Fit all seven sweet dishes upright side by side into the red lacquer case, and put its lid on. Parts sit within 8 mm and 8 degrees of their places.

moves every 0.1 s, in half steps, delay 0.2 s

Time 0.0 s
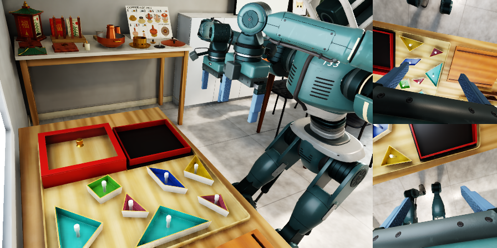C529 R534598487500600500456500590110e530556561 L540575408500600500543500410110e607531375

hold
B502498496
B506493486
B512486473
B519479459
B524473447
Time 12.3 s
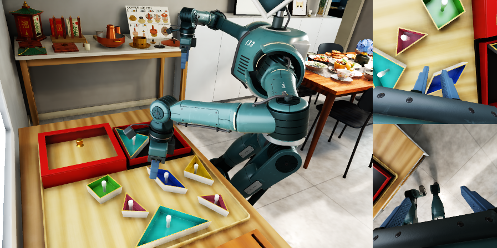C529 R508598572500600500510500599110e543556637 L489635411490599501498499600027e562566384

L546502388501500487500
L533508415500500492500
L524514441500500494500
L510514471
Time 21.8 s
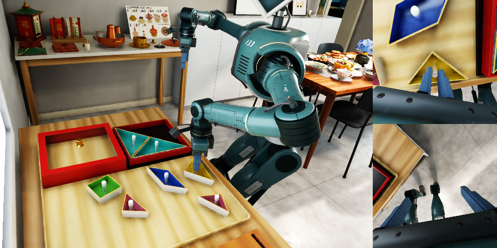C529 R508598572500600500510500599110e543556637 L522646439499600500497500600013e568569383

L500498500
L500490500
L497476503500504500500
L491448516500516500500
L483428534500530500500
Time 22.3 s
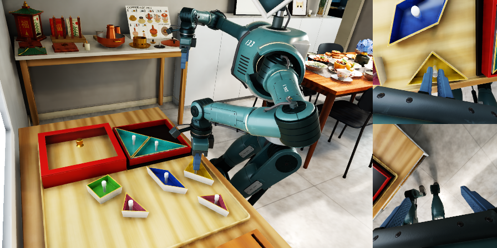C529 R508598572500600500510500599110e543556637 L522645438499600500497500600012e568569383

L472432558500554500500
L461452580500574500500
L453474595500590500500
L449490599500594500500
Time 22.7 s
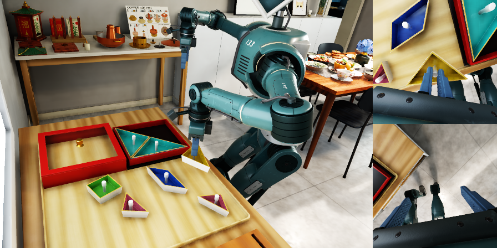C529 R508598572500600500510500599110e543556637 L518633445499600500519500598012e562566384

L449498602500596500500
L451500603500596500500
L451500603501596501500
L451500603503596500500
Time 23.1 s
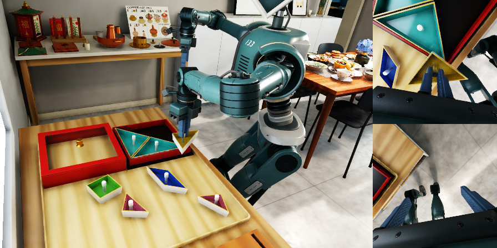C529 R508598572500600500510500599110e543556637 L508630465500600499575501566012e533559396

L449500602501596499500e423490595
L449500602500596500500e432490600
L452498596501592501500
L455500589501586501500
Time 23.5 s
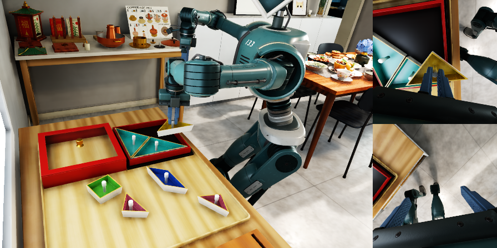C529 R508598572500600500510500599110e543556637 L498630487500600500600500502012e514557415

L464506567500566500500
L476512545500544500500
L488514522501524501500
L496512507
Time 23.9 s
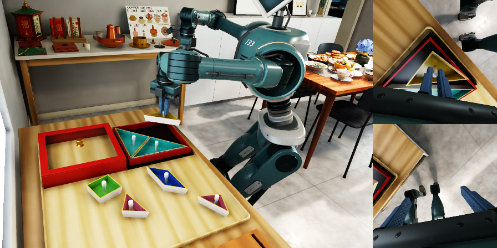C529 R508598572500600500510500599110e543556637 L489630505500600500584500446012e504557433

L499506499
hold
hold
hold
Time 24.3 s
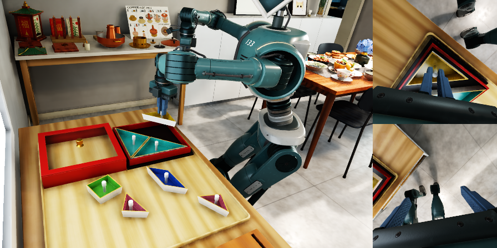C529 R508598572500600500510500599110e543556637 L487633508499600500578501437012e503559436

L500506500
L500516500499500499500
L500526500
L500532500
L500534500
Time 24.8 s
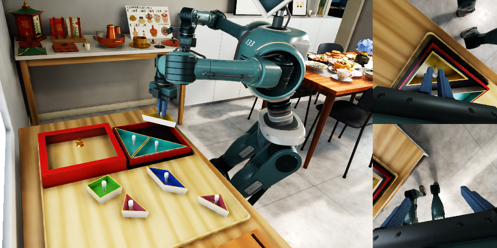C529 R508598572500600500510500599110e543556637 L487635508500600500578500438012e503561437

L500532500
L500524500
L500518500
hold
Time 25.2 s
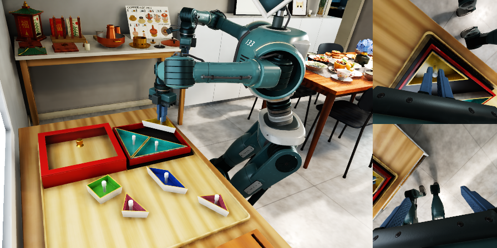C529 R508598572500600500510500599110e543556637 L487641508500600500578500438012e502564437

L500506500500500500515
hold
L500500500
hold
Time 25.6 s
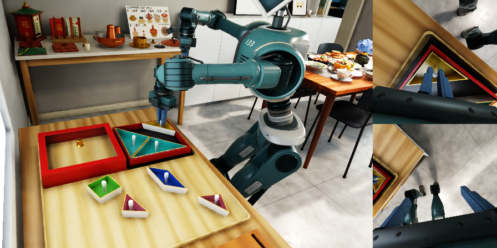C529 R508598572500600500510500599110e543556637 L487644508500600500578500438015e502565438

hold
hold
L500498500
L500488500
L501478499
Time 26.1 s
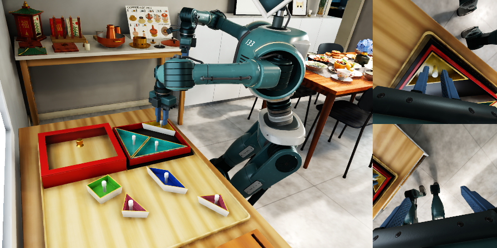C529 R508598572500600500510500599110e543556637 L487644508500600500578500438027e502565438

L501464493500496500500
L502458483501492499500e509472478
L505468456500480500500
L509486427500466500500
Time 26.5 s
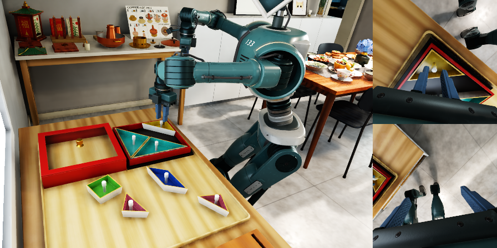C529 R508598572500600500510500599110e543556637 L487638507500600500579500439027e503563437

L514498397500452500500
L514500379500444500500
L515500369500440500500
L515500366499440499500e585500396
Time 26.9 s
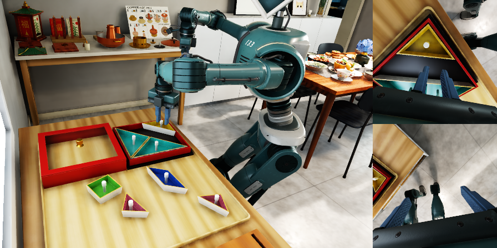C529 R508598572500600500510500599110e543556637 L489635490500600500593500462027e509560423

L518500366499440499500e595500403
L517500367499438499500
L517500367500438500500
L515502366497438500500
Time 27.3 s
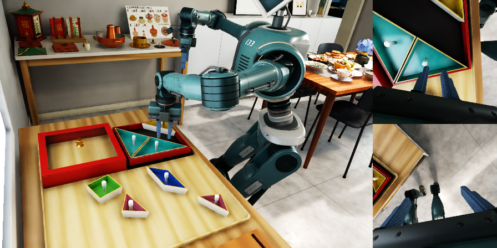C529 R508598572500600500510500599110e543556637 L493635463500600500600500504027e527560401

L514500373497442500500
L513502383499448499500
L512508409500460500500
L508514440500472500500
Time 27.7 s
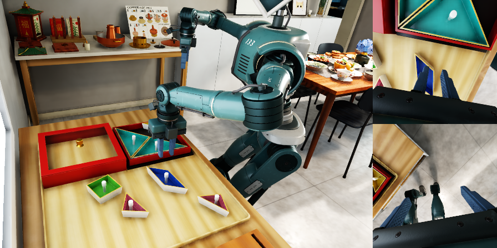C529 R508598572500600500510500599110e543556637 L496635436500600500589500546027e549563388

L503514470
L499510489497494500500
L499506499
L500502500500500500500
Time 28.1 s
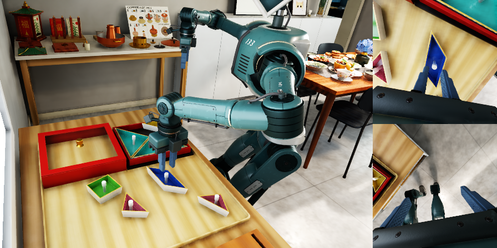C529 R508598572500600500510500599110e543556637 L498637425500600500580500560027e559565385

hold
L500500500
hold
hold
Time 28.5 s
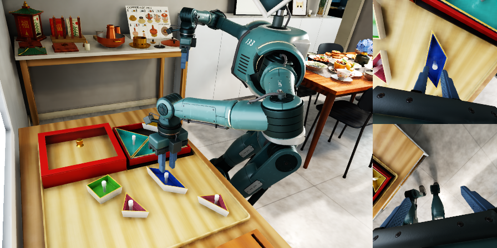C529 R508598572500600500510500599110e543556637 L498638425500600500579500561027e559566385

hold
L499500501
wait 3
L500508500
L500516500
L500526500
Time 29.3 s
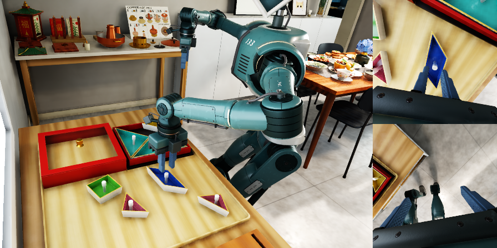C529 R508598572500600500510500599110e543556637 L497638425500600500579500561027e559565385

L501530501
L501528501
L501520499500500500473
L499512499
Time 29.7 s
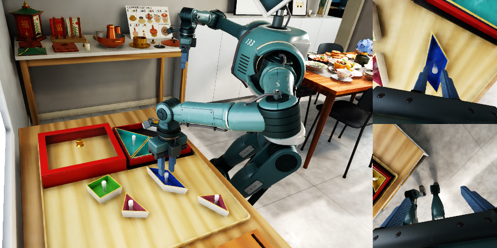C529 R508598572500600500510500599110e543556637 L497643425500600500579500561027e558566385

L500506500
hold
hold
hold
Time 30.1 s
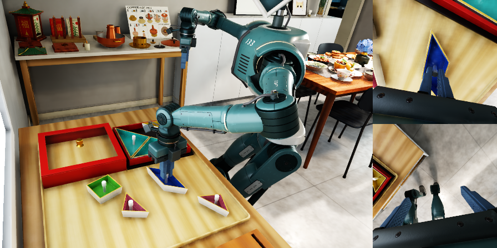C529 R508598572500600500510500599110e543556637 L497645425500600500579500561012e557566385

L500500500
L501490501
L500476506
L500448521500502500500
L501428541500504500500
L503432569500506500500
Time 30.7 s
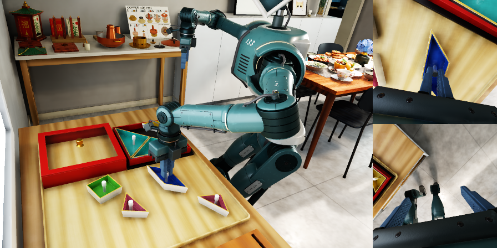C529 R508598572500600500510500599110e543556637 L498643425500600500579500561012e558566385

Re501500499 L504452598500508500500e440480519
L505476617500510500500
L506490623500510500500
L509500628501510499500
